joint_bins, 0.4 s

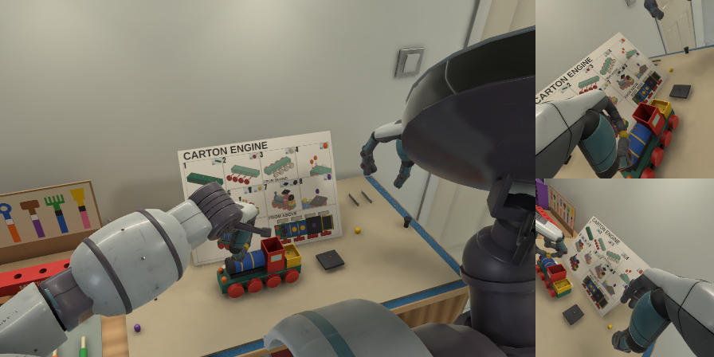R joints 106 69 -67 123 76 -68 33, 653 -238 254, -3 6 -100, 91 41 -1, 60, tips 21 18 153, 34 98 155, 9 98 155. L joints 92 58 -71 127 50 -63 41, 645 126 120, 6 -3 -100, -86 50 -7, 3, tips 24 -40 133, 27 -72 135, 9 -55 78. Torso joints 418. Base. Camera -66 326 822, 78 -28 -56, -33 -94 2

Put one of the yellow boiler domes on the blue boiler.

128 128 128 128 128 128 128 129 128 128 128 128 128 128 128 128 128 126 128 128 127 127 130 128 0 128 128 128 128 128 128 128 128 128 128 128 128 128
